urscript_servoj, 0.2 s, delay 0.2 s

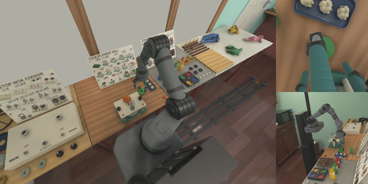R joints 75 -69 51 100 -9 35 15, 483 -197 66, -1 0 -100, -51 -86 1, 98. Torso joints 875. Base. Head -31 55. Camera 2 132 838, 49 -29 -82, -52 -86 0
servoj([1.3175, -1.2015, 0.8820, 1.7473, -0.1591, 0.6045, 0.2662])
rq_move(59)
set_torso([0.875])
set_base([0.000, 0.000, 0.0000])
set_head([-0.5435, 0.9659])

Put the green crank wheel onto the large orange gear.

servoj([1.3218, -1.2063, 0.9021, 1.7463, -0.1546, 0.5737, 0.2811])
set_head([-0.5419, 0.9665])
